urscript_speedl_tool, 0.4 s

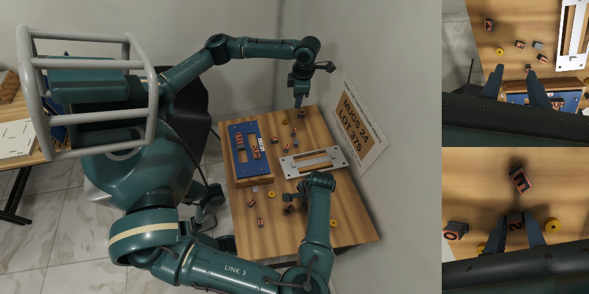R 188 833 259, 0 100 0, -34 0 94, 29. L 191 664 601, 0 100 0, -17 0 -98, 37. Base. Camera 856, -12 84 54, 99 14 0

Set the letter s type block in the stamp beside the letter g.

speedl(in_tool([0.000, 0.000, -0.017, 0.00, 0.00, 0.00]), a=5) # right
rq_move(223) # right
speedl(in_tool([0.000, 0.000, 0.000, 0.00, 0.00, 0.00]), a=5) # left
rq_move(169) # left
set_base([0.000, 0.000, 0.000])
